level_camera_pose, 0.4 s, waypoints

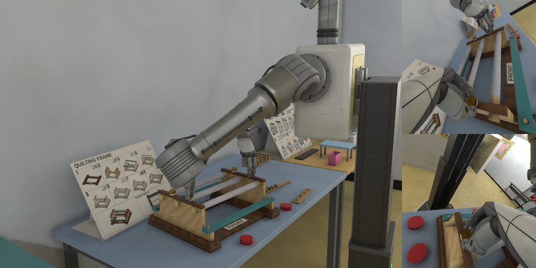R 204 557 1674, 1 100 1, 7 1 -100, 19, tips 16 33 134, 26 69 135, 6 68 135, -11 45 61. L -62 558 1407, -2 100 -1, -10 -1 -99, 20, tips 15 -31 134, 25 -66 135, 7 -68 135, -11 -45 61. Base. Camera 739, -1 22 98, 100 3 0
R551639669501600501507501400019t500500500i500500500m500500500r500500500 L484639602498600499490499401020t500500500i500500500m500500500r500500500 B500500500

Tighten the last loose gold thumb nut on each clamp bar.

R551640669501600500436500423004t501512497i498494498m500496498r500502499 L484639602500600500423500436005t501488497i499505499m500506498
